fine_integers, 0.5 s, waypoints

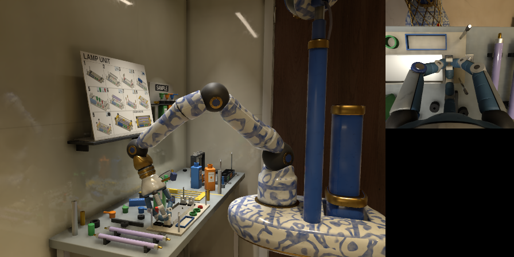R 409 227 41, -43 2 -90, 45 87 -20, 7, tips 0 -13 145, 10 4 145, -9 5 145. Base. Camera -36 1140 430, 35 -93 -8, -94 -35 0
40855,22719,4119,-6984,-26060,1277,693,0,-1254,14509,1005,448,14505,-947,529,14451,0,0,0

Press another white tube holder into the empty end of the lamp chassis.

40721,22688,3597,-6953,-25980,1256,342,200,757,13204,-1094,-1351,12708,257,-368,13651,-3,2,1
